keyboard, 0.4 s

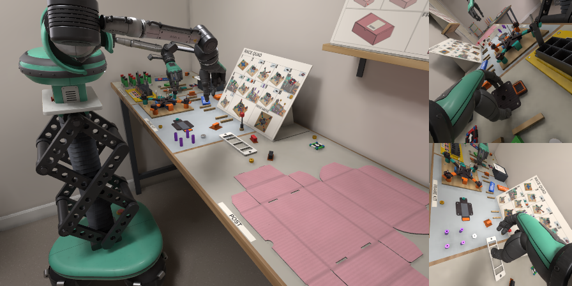R -21 308 932, 1 100 1, 20 -1 98, 44, tips 15 17 124, 23 76 126, 6 76 125, -10 40 66, -21 39 60. L -233 467 1561, 10 98 -17, -40 19 89, 61, tips 15 -9 124, 24 -85 125, 6 -85 125, -10 -40 66, -21 -39 59. Base. Camera 494, 0 47 88, 100 1 0

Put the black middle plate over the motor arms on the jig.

L> f2 x1
